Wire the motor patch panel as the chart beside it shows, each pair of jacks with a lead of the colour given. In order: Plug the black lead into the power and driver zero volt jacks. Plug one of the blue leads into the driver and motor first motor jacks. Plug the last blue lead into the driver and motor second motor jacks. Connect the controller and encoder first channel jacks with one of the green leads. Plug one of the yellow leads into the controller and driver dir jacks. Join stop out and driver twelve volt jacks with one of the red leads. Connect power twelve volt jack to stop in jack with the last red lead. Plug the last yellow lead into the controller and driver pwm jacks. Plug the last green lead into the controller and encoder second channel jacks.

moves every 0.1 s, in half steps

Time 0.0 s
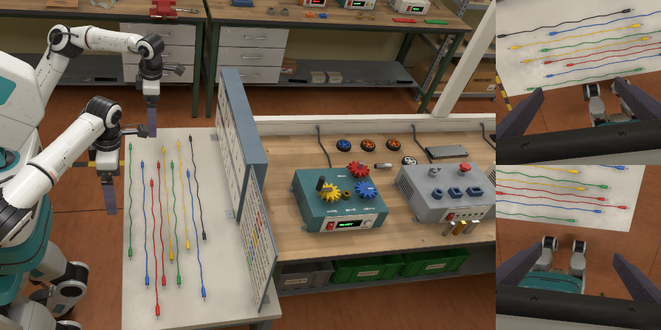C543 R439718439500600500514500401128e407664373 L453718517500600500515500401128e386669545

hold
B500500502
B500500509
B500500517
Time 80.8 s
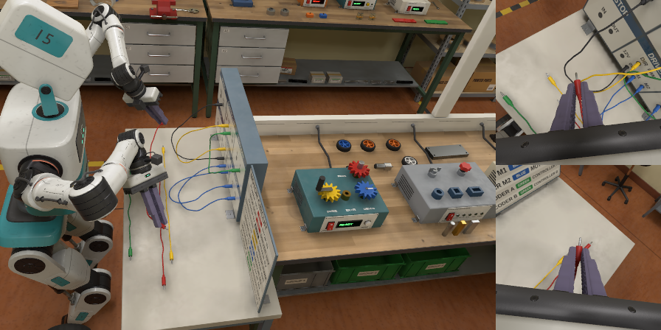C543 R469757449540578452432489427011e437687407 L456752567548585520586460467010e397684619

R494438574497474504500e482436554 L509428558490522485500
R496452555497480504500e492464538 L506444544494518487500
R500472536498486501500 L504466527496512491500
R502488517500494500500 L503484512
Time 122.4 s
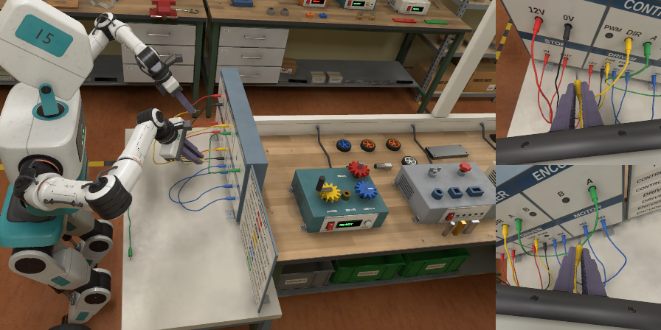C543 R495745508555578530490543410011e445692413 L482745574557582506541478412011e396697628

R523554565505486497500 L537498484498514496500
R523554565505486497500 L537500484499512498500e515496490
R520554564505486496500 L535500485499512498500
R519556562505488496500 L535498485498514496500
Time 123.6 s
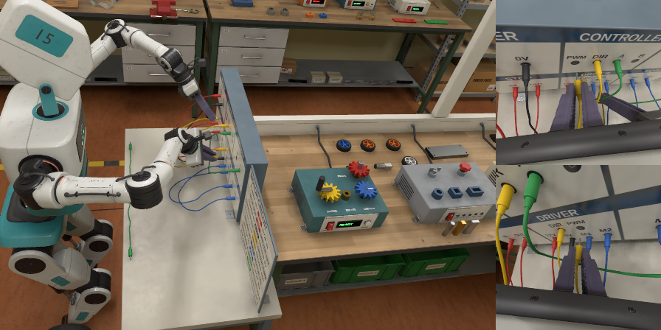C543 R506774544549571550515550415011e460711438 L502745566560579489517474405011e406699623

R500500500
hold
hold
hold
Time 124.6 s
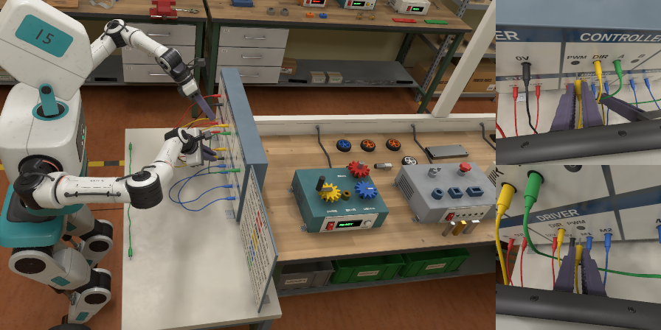C543 R506774544549571550515550415011e460711438 L502745566560579489517474405011e406699624

R515498504 L516500501
R529498506 L531500505
R529500506 L529502506
R524500504e500498509 L521502503
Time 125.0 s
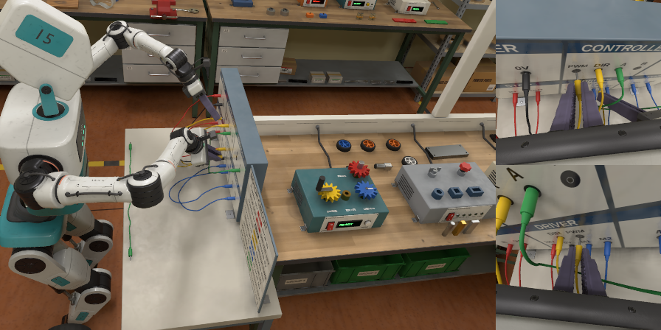C543 R511774545549571550515550415011e460711439 L507745567560579489517474405011e408700622

R520500504 L520498504
R522500500 L523498506
R530502498500502496500 L528500506501498497500
R535504494500504496500 L529502510502498495500
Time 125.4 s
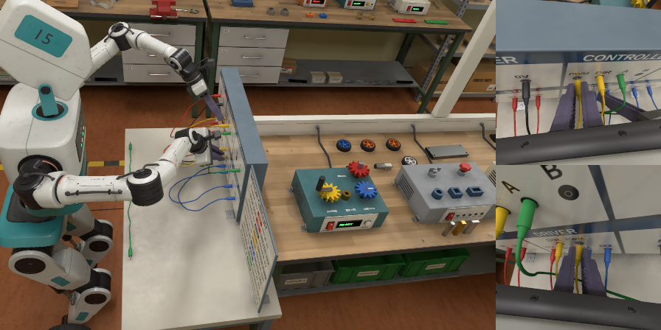C543 R514774545549571551516550415011e460711441 L510745567560580489517474405011e411700620

R540506491500506496500 L533502513
R545506491 L536502514501498493500
R539506490497508495500 L531502514
R536506491 L529502513502496495500
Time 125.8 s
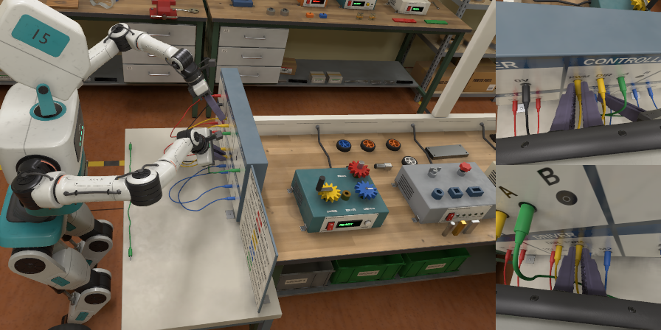C543 R515774546549571551516550415011e461712441 L511745567560579489516474405011e412701619

R522502494498504496500 L517500507
R506500499499502498500 L505500502501498497500e491490504
R504500500 L503500501
hold
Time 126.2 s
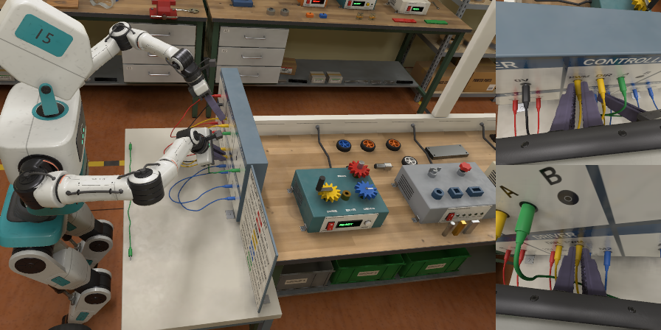C543 R515774546549571550516549415011e461711441 L511745567560579489517474405011e411700620

hold
R502502499500500500500
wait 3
R500502500500500500511 L503500501499500498511
hold
hold
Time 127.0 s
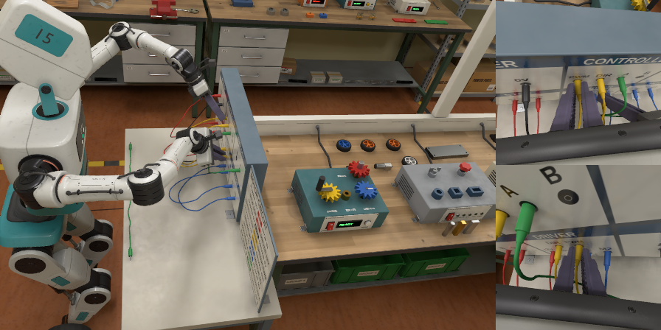C543 R515774546549571550516550415021e461711441 L511745567560579489517474405011e411700620

hold
hold
hold
R497496499 L498498501
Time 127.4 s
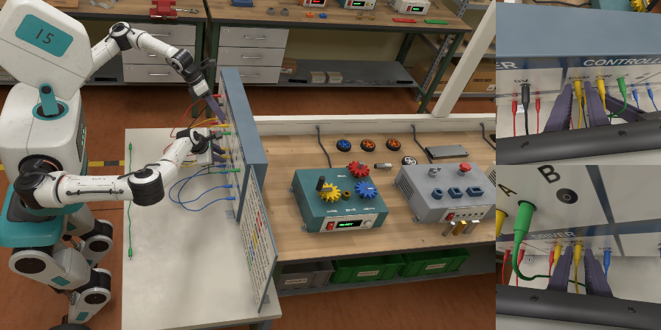C543 R515774546549571550516550415022e461712441 L511745567561579489517474405022e411700620

R496492495 L492492502
R485486487 L478486500
R463480478500502500500 L457482499
R448472467500504500500 L441482498501498502500
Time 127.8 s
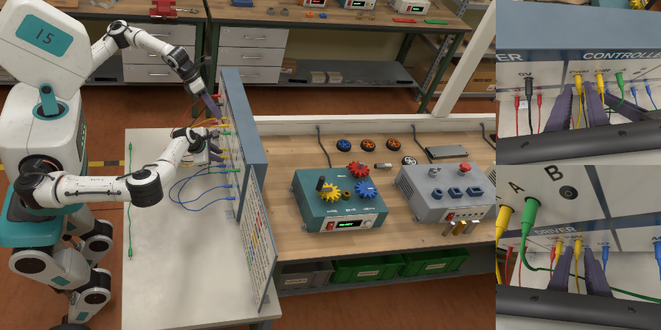C543 R511771543549571550515550414022e460709438 L506742567561579489517474405022e407699622

R445464456499506503500 L434490501501494502500
R449458445497512504500 L435496503501488502500
R452452434494518505500 L437500508502482504500
R450452431492522506500 L435502512503478505500e474482506
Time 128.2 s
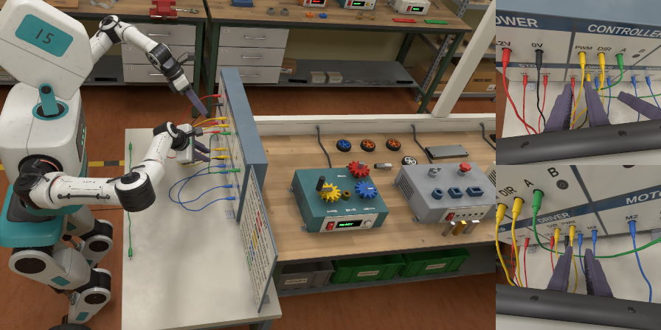C543 R499762531552573544507548413022e455702427 L492740568561579495526475407022e400697626

R440462436490528507500e472446485 L426504512504472507500e474474502
R432476438488532508500e474446502 L418506509504468507500
R435490436487536509500 L418512509504466507500
R443504430487536509500 L424522508504464507500
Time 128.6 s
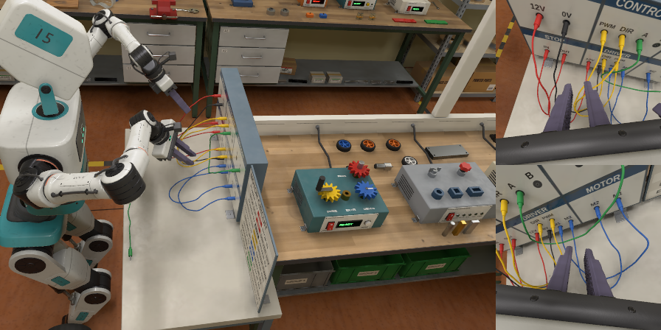C543 R485756517557578526484542411022e450691425 L474742571557582511548478415022e395692626

R452518425487536509500 L434532506504464507500
R459528420487536511500 L438538506504466509500
R462532418487536511500 L441540507504466509500
R464532417488536508500e491488500 L440542505504464507500e519478471
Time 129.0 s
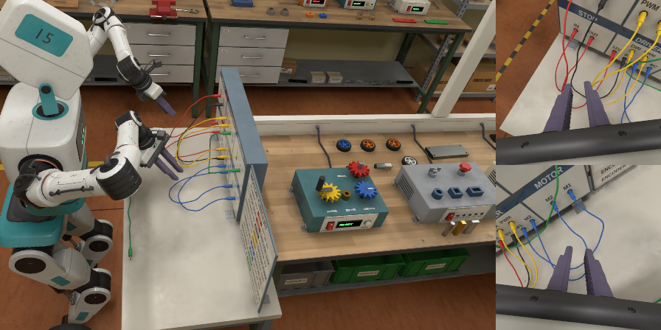C543 R475761500555583504458532415022e448688425 L460750573548583528570484430022e397688623

R462532418488536508500 L440542505504464507500
R462530418487536509500 L440540505504464507500
R462532418487536509500 L440540505504464507500
R460532419488536508500 L439540503504464507500
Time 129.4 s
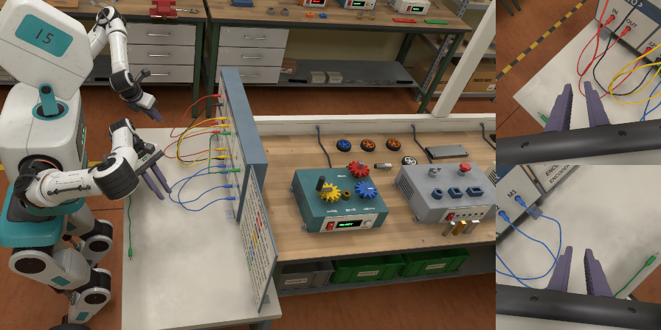C543 R467768482549585482434522428022e447687424 L447759574534584542587489452022e403685616

R459530420488536508500 L439540503504466507500
R459530420488536508500e498502492 L439540503504466507500e527492469
R459530422487536509500 L439540503504464507500
R459528422488536508500 L438540501503464505500
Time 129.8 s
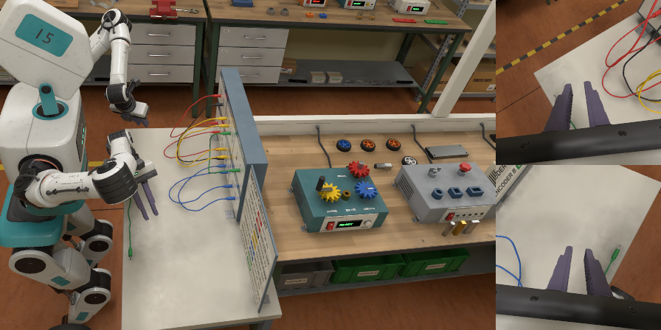C543 R458775464536586463416512447022e446688421 L433768575517584552597494477022e409683609

R459530425488536508500 L443544501503464505500
R457532434488534508500 L449550501504466507500
R457536452488532508500 L462558501504468507500
R463534469490528507500 L476558501503472505500e536528478
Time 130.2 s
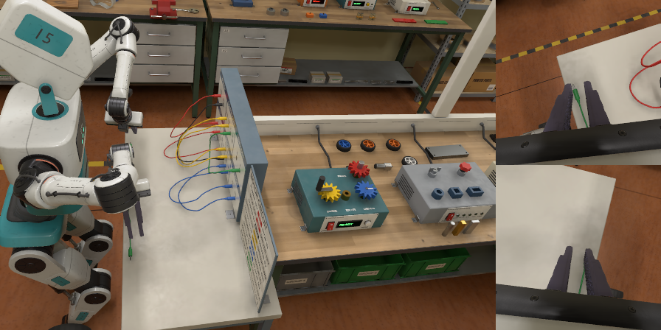C543 R448782450519583448404504471022e448693418 L422779575500582557600499503022e417688603

R472526485494522505500 L489548501502478504500
R481518494495514504500 L496532500501486502500
L499516498
R498502501500500500500
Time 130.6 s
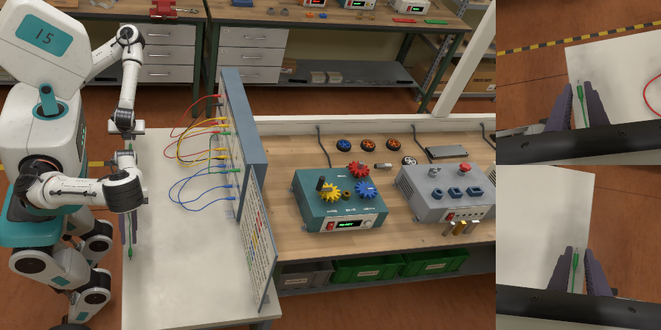C543 R444786448510582443402499482022e451696421 L420786575491582557599500514022e422692601

hold
hold
hold
hold
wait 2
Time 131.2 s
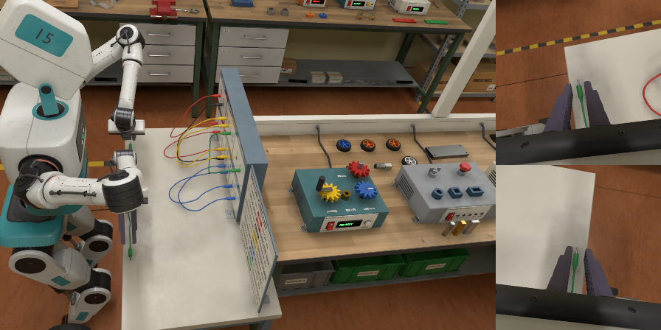C543 R444786448511582444402500481022e451696421 L420786575492582557599500514022e422692601

R501522502e508506512 L501522502
R499546503 L500544504500498500500
R500558504500498500500 L501556506500496500500
R500558504 L500558504
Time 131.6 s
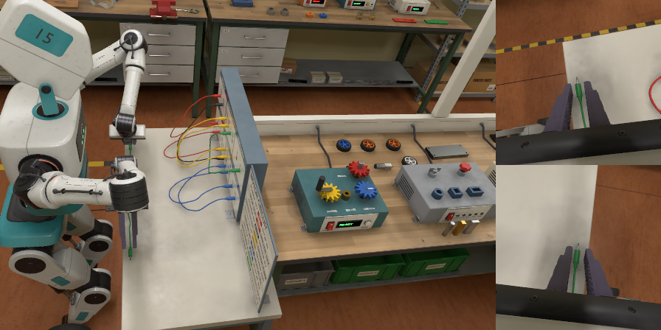C543 R444795448511582443402500481022e454700425 L420794576491582557599500516022e425697600

R499538503 L499540503499498498500
R500518500 L500520500
R500506500
hold
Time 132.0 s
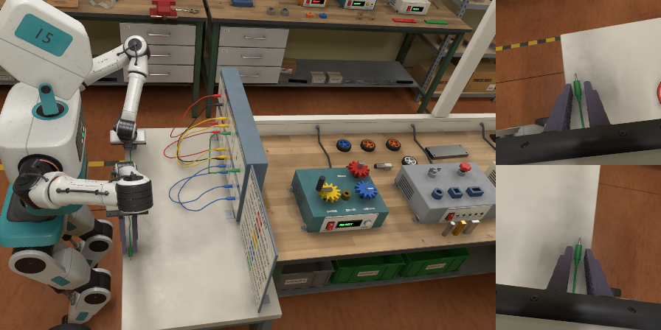C543 R444800448511582444402500480022e456704427 L420800576491582557599499517022e428700599

R500502500500500500478 L499502498498500501478
hold
hold
hold
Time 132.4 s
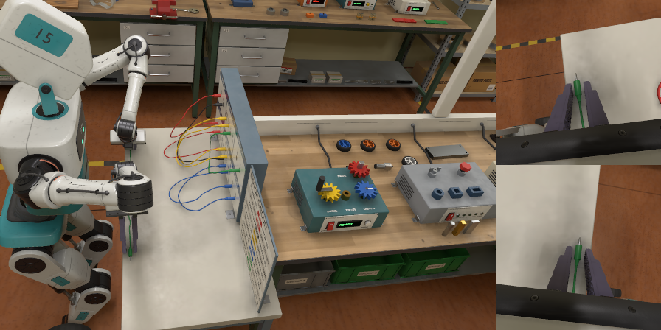C543 R444800448511582443402500480022e456704427 L420800576490582557599500517012e428700599

hold
hold
hold
hold
R503488501502498499500 L503488496500504500500
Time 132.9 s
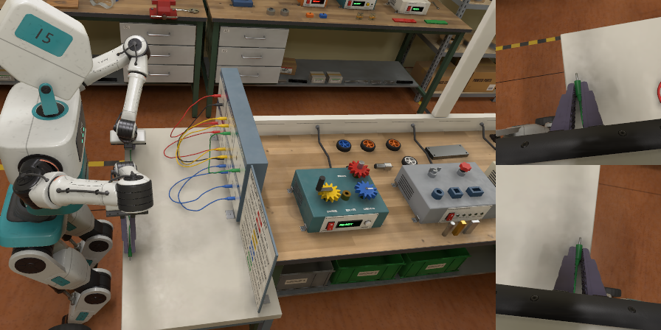C543 R443800449512582444402500480011e456704427 L420800576491582557599500516010e427700599

R506470504502496499500 L509468491499510498500
R509442505502494499500 L515440486498518496500
R512420507504490498500e466446472 L519418480496524497500e467442501
R513408509504488498500e460442468 L522406476498526496500e460436500
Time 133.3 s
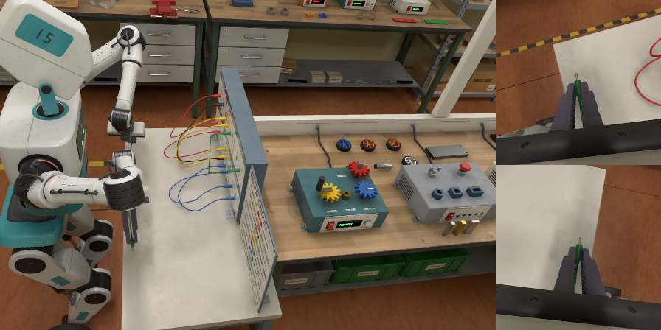C543 R446785450516583447404502474011e451696422 L424785572501583555600498501010e423692599

R513406509502488499500e458450469 L525402474498528496500e457444503
R520412513503486496500e462458472 L529406472498528496500e459454507
R525420519505484496500e467466478 L535414472498528496500e464462504
R535438530505478496500e479476488 L547430473498530496500
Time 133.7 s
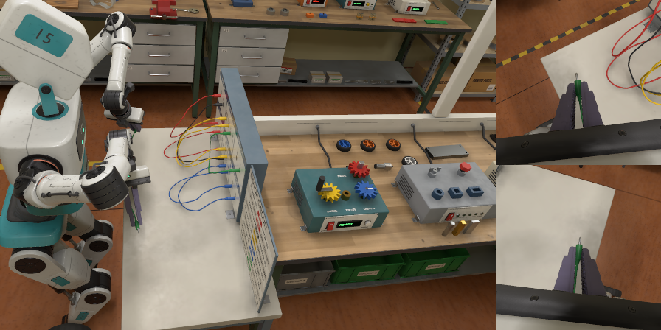C543 R451767454524585453407506463011e442686415 L431765566516584552598494479010e414681601

R543458541508472494500 L557446470497530495500
R549470550510468493500 L566458470497528495500
R552476552510466493500 L569462468497528495500
R553478554512466492500 L569464468497530495500
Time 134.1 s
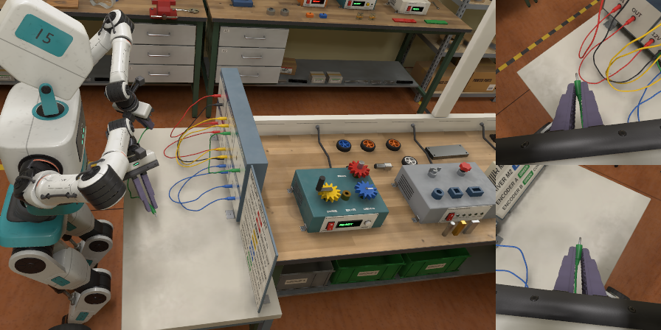C543 R462760465539586466420513442011e441685414 L445755559529584545590491458010e412680601

R551478555512466492500 L569464468497530495500
R550476556512466492500e496502491 L569466468496530493500
R550476556512466492500 L568466467496530493500
R550476556512466492500 L568464467497530495500e502500499
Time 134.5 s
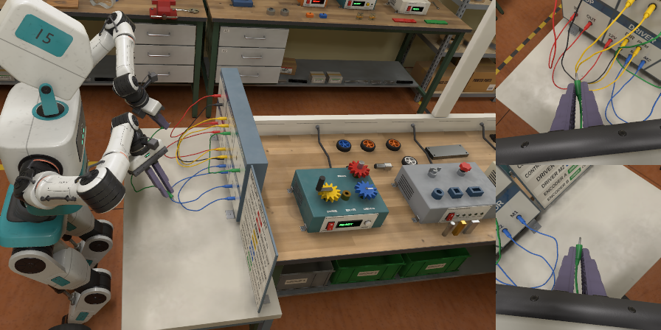C543 R473755477550585485438523425011e441686413 L461748552542584535578486439010e413681601

R549478554512466492500 L568464467496530495500e502500499
R549478554512466492500 L566464467496528495500
R548476557512464492500 L566464467496528493500
R548474557512464492500 L568462467496530493500
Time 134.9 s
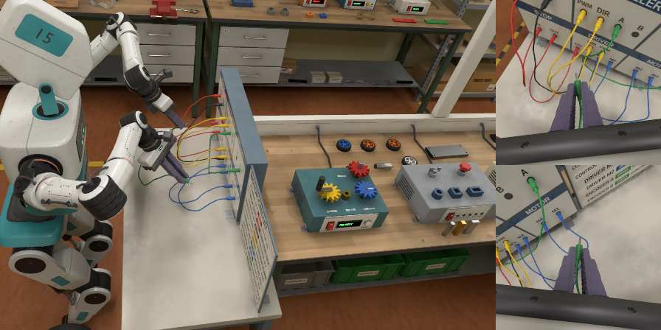C543 R484749489556583507462532413011e442690410 L476739544551583522562482424010e415681600

R545476556512466492500 L566462466497530495500
R545474556513466491500 L566464466497530495500
R545476556513466491500 L566466466496530493500
R546478553512466492500 L563472469495528494500
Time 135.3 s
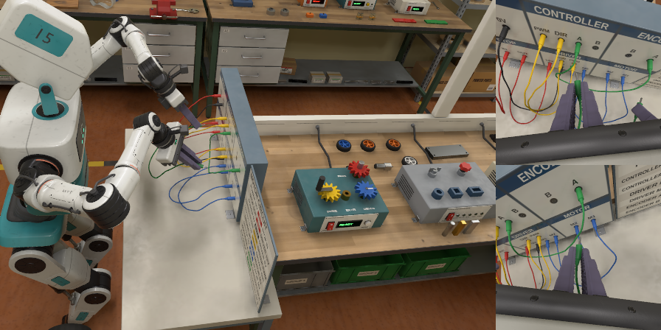C543 R494744502556578529488542410011e444695408 L490732536557582507543478412010e418684599

R546482549510468493500e508518498 L561484474496526495500
R547492537511474495500 L558510483497524495500
R549502527509478496500 L551534491497522495500
R550508520506480495500 L547552499497520495500
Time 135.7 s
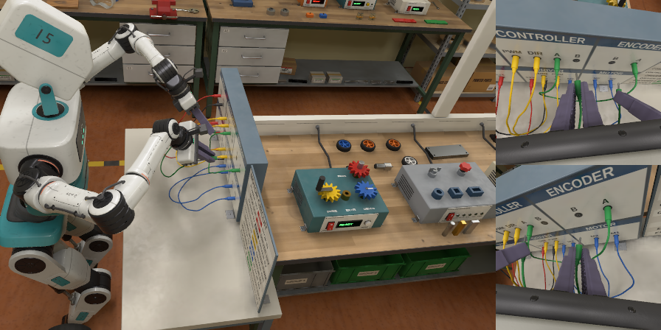C543 R505743509551574544507548412011e446700409 L502735533560580495525475406010e422690599

R547510515506484495500 L540558505498516496500
R536508509505490496500 L529548504498512496500e507526514
R522504505504492498500 L519530502499508498500
R510502502 L507514501
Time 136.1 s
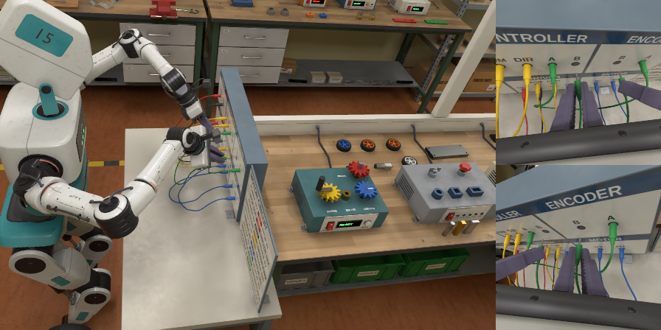C543 R512744511549571551515550415011e448704409 L508745533560579489517474405010e424696602

hold
hold
hold
hold
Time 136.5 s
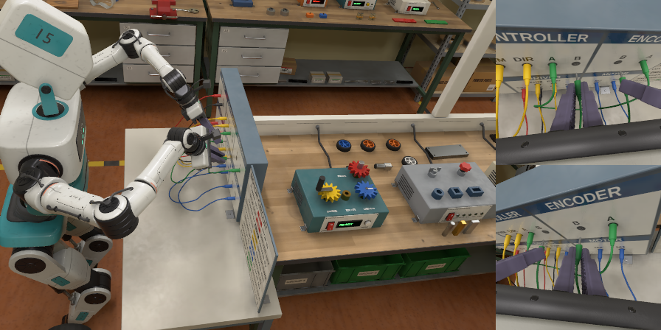C543 R512744511549571551515550415011e448705409 L508745534560579489517474405010e424697602

hold
hold
hold
hold
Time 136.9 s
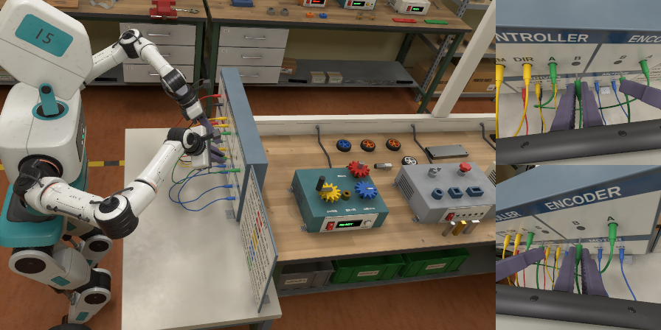C543 R512744511549571551515550415011e448705409 L508745534560579490517474405010e424697602

hold
hold
R513500505 L517498503
R529500508 L531498505
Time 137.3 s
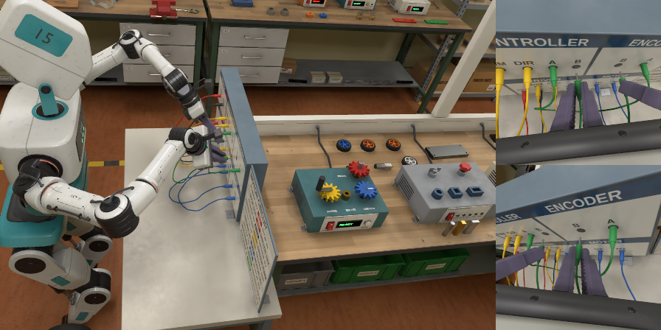C543 R514744512549571551515550415011e449705410 L511744534560579490517474405010e424697601

R530502507 L529500504
R522500505 L522500505
R519498502 L520498504
R523500502499502498500 L523500506
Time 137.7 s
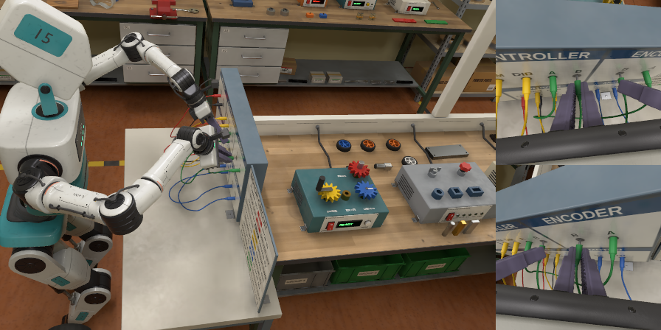C543 R518745513548572551515550415011e451705413 L515744534559580489517474405010e426698599

R531502500500504496500 L530502512500498496500
R534504497 L532504515
R542504495502504495500 L538504519502496495500
R544506494 L537506520
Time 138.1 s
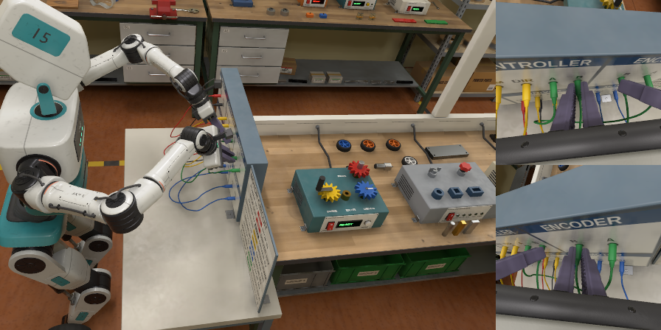C543 R521745513548571551516550415011e452706414 L517745535559580489517474405010e427699598

R539506494 L537506520
R538506495 L536504518
R523504497500506496500e496488500 L521502512502496495500
R509502500500504496500 L509500505500498496500
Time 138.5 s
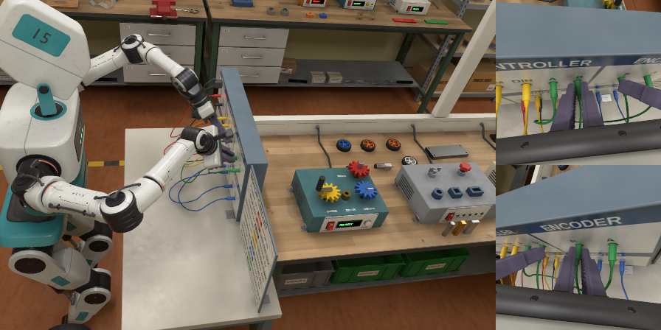C543 R521744513548571551516550415011e452706414 L517745535559580489517474405010e427699598

R504500500 L506498504
R506500499499502498500 L506498504
hold
R507500501
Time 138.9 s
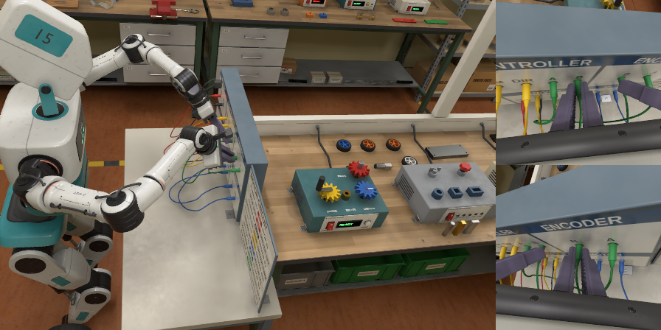C543 R521744513549571550516550415011e451705414 L517745535559580489517474405010e427699598

R503502501500500500500 L503502501500500500500
hold
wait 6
R500500500500500500511 L500500500500500500511
hold
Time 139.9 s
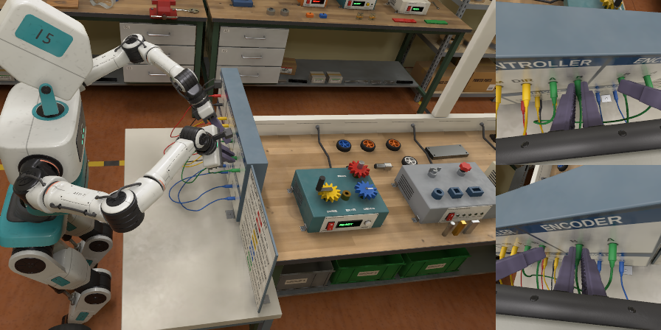C543 R521744513549571550516550415011e451705414 L517745535559580489517474405010e427699599

hold
hold
hold
R500498500 L500498500
R500494496 L499494503501500497500
